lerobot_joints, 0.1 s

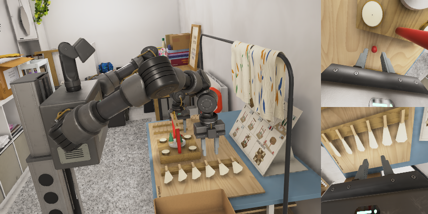R joints 122 19 -127 93 -63 29 -110, 568 -204 881, 0 0 -100, 100 0 0, 36. L joints 113 26 -124 108 -62 13 80, 508 216 796, 0 0 -100, -100 -1 0, 37. Torso joints 572. Base. Camera 350 -1137 1407, 5 95 -32, 99 -8 -11
{"right_j1.pos": 121.6, "right_j2.pos": 19.3, "right_j3.pos": -126.6, "right_j4.pos": 92.6, "right_j5.pos": -63.5, "right_j6.pos": 28.5, "right_j7.pos": -109.7, "right_grip.pos": 33, "left_j1.pos": 113.4, "left_j2.pos": 25.7, "left_j3.pos": -124.1, "left_j4.pos": 108.3, "left_j5.pos": -61.7, "left_j6.pos": 13.0, "left_j7.pos": 79.8, "left_grip.pos": 34, "t1.pos": 572.1, "forward.pos": 0.0, "left.pos": 0.0, "turn_left.pos": 0.0}

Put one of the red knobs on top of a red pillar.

{"right_j1.pos": 121.7, "right_j2.pos": 19.4, "right_j3.pos": -126.5, "right_j4.pos": 92.8, "right_j5.pos": -63.5, "right_j6.pos": 28.4, "right_j7.pos": -109.6, "right_grip.pos": 33, "left_j1.pos": 112.6, "left_j2.pos": 25.7, "left_j3.pos": -124.3, "left_j4.pos": 108.1, "left_j5.pos": -61.4, "left_j6.pos": 12.2, "left_j7.pos": 79.6, "left_grip.pos": 34, "t1.pos": 571.9, "forward.pos": 0.0, "left.pos": 0.0, "turn_left.pos": 0.0}
